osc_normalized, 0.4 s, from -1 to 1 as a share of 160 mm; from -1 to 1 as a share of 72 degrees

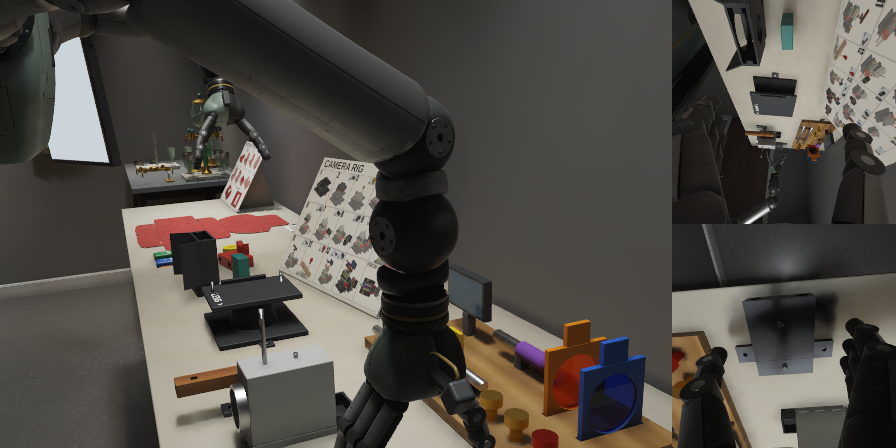R 444 -526 54, 0 0 -100, -100 0 0, 126, tips 0 -74 145, 23 72 147, 0 72 147, -23 72 147. L 453 352 278, -1 -48 -88, 100 0 -1, 126, tips 0 76 145, 23 -74 147, 0 -74 147, -23 -74 147. Base. Camera 207 -990 406, 33 92 -21, 94 -35 -5

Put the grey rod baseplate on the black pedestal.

[0.002, 0.002, -0.017, 0.000, 0.000, 0.000, -1.00, 0.000, 0.000, 0.000, 0.000, 0.000, 0.000, 0.000, 0.000, 0.000, 0.000, 0.000, 0.000, 0.000, 0.000, 0.000, 0.000, 0.000, 0.000, -1.00, 0.000, 0.000, 0.000, 0.000, 0.000, 0.000, 0.000, 0.000, 0.000, 0.000, 0.000, 0.000, 0.000, 0.000, 0.000]
